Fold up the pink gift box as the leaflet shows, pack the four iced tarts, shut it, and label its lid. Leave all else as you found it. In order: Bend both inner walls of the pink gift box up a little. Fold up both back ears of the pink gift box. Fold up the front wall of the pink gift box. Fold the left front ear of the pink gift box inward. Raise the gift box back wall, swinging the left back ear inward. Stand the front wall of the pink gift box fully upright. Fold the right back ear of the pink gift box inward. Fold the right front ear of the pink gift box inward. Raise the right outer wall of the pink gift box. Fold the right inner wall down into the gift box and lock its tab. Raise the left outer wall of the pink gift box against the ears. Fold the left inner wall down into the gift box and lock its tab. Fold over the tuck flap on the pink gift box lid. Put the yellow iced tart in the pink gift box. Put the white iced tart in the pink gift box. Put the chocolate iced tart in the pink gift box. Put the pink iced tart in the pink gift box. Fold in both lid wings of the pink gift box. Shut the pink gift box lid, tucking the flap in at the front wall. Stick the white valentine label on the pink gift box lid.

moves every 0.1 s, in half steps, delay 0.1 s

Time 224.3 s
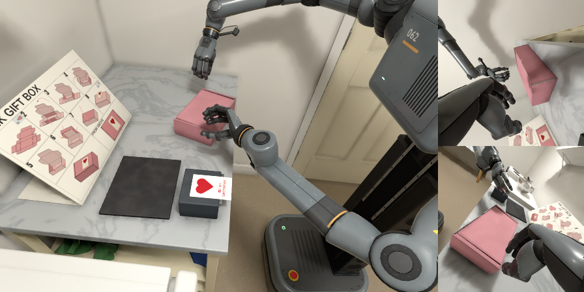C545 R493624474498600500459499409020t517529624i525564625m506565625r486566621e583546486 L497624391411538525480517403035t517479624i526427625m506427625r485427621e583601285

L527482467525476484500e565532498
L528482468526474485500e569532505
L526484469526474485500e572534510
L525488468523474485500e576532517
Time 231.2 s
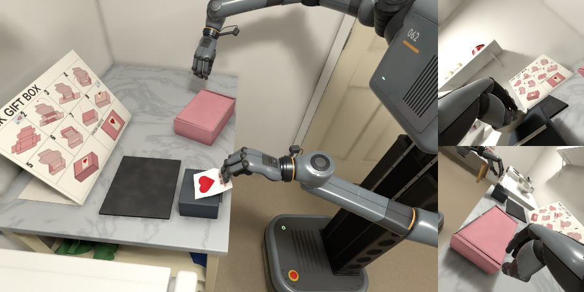C545 R493624473498600500459499409020t517529624i525564625m506565625r486566621e582546486 L512624349429571505571571495000t517458623i524447624m506448624r487451620e639616301

L500436500
L505434502500500500500
L504442523500504500500
L498454549500508500500e461506504
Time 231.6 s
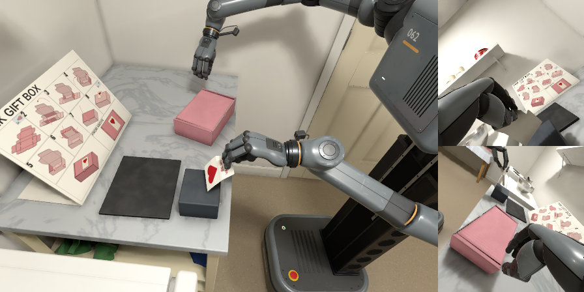C545 R493624473498600500459499409020t517529624i525564625m506565625r486566621e582546486 L512611349429571505570571495000t517459623i524447624m506448624r487451620e636616301

L491472578500510500500e439508506
L485488600500510500500e415504499
L483496606500510500500e406500504
L483498606500510500500t501494498m500502499e404494508
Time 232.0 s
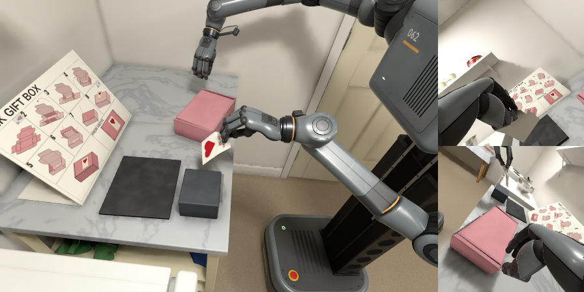C545 R493624474498600500459499409020t517529624i525564625m506565625r486566621e582546486 L509605368430571510570571490000t517459623i524447624m506448624r487451620e624617301

L486500606500510500500t501493498i500503499e396486510
L486500606500512500500i500504499e389476511
L483502606500512500500e391468517
L483502606500512500500m500503499e397462530
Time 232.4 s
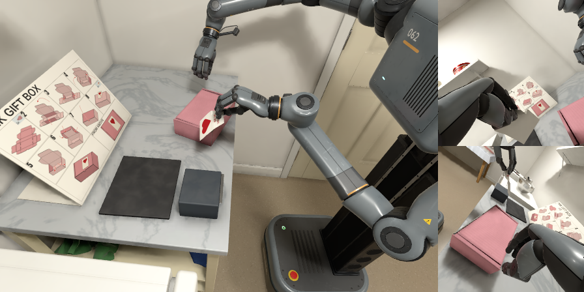C545 R493624473498600500459500409020t517529624i525564625m506565625r486566621e583546486 L506606391431571515569571484000t517458623i524447624m506448624r487451620e601614304

L485504605502512499500i500505498e424468549
L485504605502512499500e452476566
L487504601500512500500e466478571
L489504595500512500500e469474568
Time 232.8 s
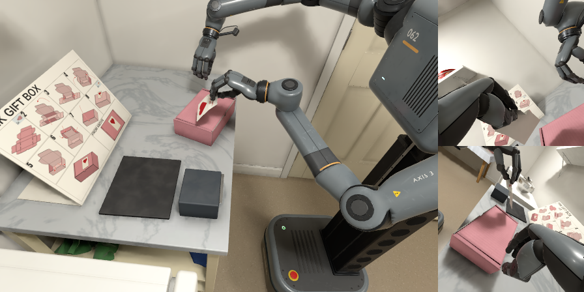C545 R493624473498600501459500409020t517529624i525564625m506565625r486566621e582546486 L502607414432570521567571479000t517459623i524447624m506448624r487451620e584608314

L487506592502510499500e455460559
L487510587501510497500e442446553
L486514586499510498500e441434554
L488518582500510500500e451434555
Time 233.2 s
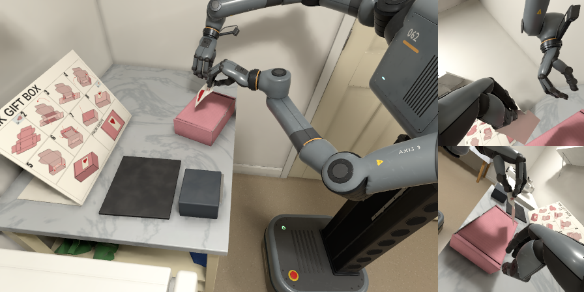C545 R493624474498600501459500409020t517529624i525564625m506565625r486566621e583546486 L500608434434571525566570474000t517459623i524447624m506448624r487451620e575599328

L492526564502508499500e469448547
L496534541502508499500e484466532
L502540520e489478517
L505540502e491486505
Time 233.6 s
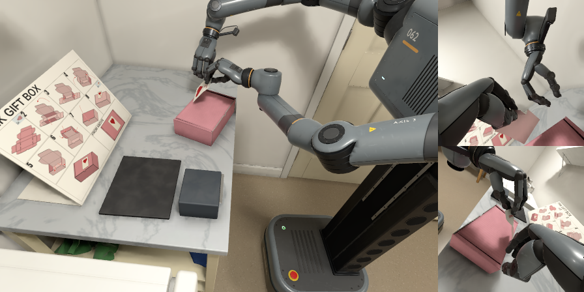C545 R493624474498600500459499409020t517529624i525564625m506565625r486566621e583546486 L498615446435570529564571471000t517459623i524447624m506448624r487451620e567588338

L510536494t501494498i500503499e492492498
L514532492t501496499e492492493
L519530489t501495498m500501499e492494490
L523524487e491494489
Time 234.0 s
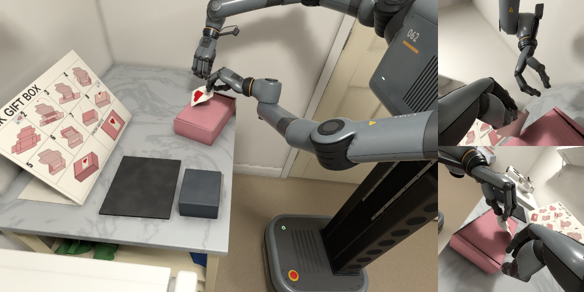C545 R493624473498600500459499409020t517529624i525564625m506565625r486566621e583546486 L500622445435570530564571471000t517459623i524447624m506449624r487451620e565585338

L521524488t501494498e491492491
L519524489e491492496
L516526491e498498497
L515524494
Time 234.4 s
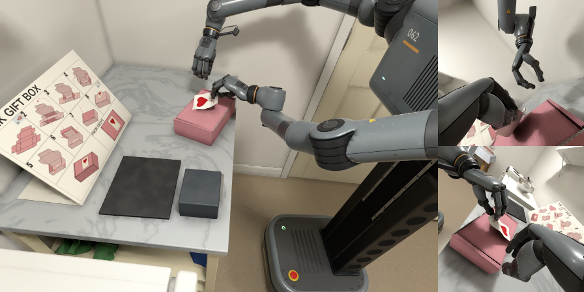C545 R493624473498600500459499409020t517529624i525564625m506565625r486566621e582546486 L505627443435570530564571471000t517459623i524447624m506449624r487451620e564584337

L510516497
hold
hold
hold
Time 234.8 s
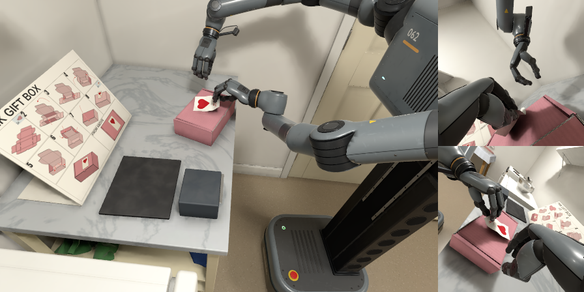C545 R493624474498600500459499409020t517529624i525564625m506565625r486566621e582546486 L506630442436571530564571471000t517459623i524447624m506449624r487451620e564585336

L498500497497514502500
L497502495493530504500
L495502491492536507500
L495502491494536506500
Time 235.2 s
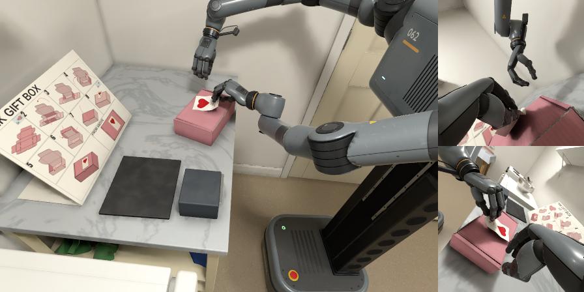C545 R493624474498600500459499409020t517529624i525564625m506565625r486566621e582546486 L506631442439570536558571460000t517459623i524447624m506449624r487451620e562583333

L496502493494534506500t501493498i500505498m500501500
L497502495493532504500t501492498e474464478
L498502497495522503500t501493498
Lt501492497m500502499
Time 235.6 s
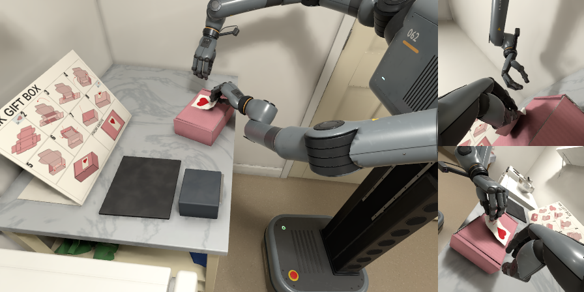C545 R493624473498600500459499409020t517529624i525564625m506565625r486566621e582546486 L505631441446570547543571444000t517458623i524447624m506448624r487451620e556576327

Lt501495498i500504499m500501499
hold
hold
Lm500501500
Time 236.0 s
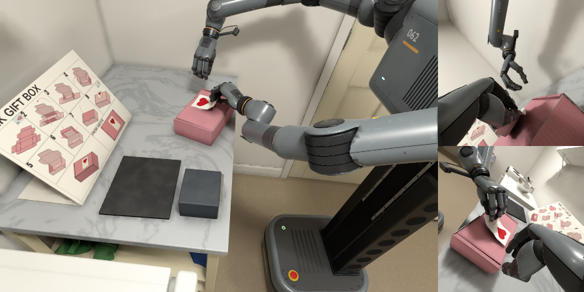C545 R493624473498600500459499409020t517529624i525564625m506565625r486566621e583546486 L505631441446570547542571443000t517459623i524447624m506448624r487451620e555575326

R501506481
R499516445500502500500
R496524422500504500500
R493528417502506499500
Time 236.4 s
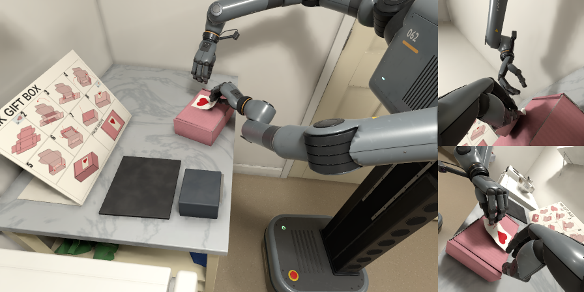C545 R493627466498600500458500409020t517529624i525564625m506565625r486566621e583546486 L505631441446570547542571443000t517459623i524447624m506448624r487451620e555575326

R489530423e483508489
R487530436500502500500e478506485 L500502500500498500500
R489528456e482512487 L501502502500494500500
R492528473e487514489 L503504501500494500500
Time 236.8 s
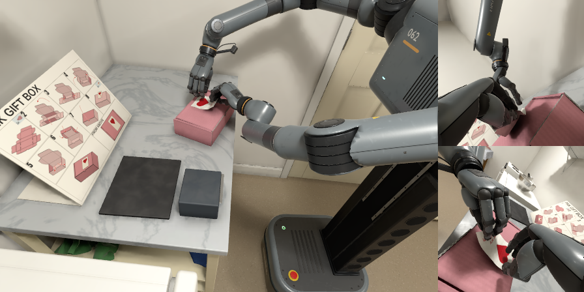C545 R490633451499600501456500410020t517529624i525564625m506565625r486566621e579548484 L505631441446570547543571444000t517459623i524447624m506448624r487451620e555575326

R497528486 L503504501500496500500
R497522495 L501500502500496500500
R501518497
L501500502500498500500
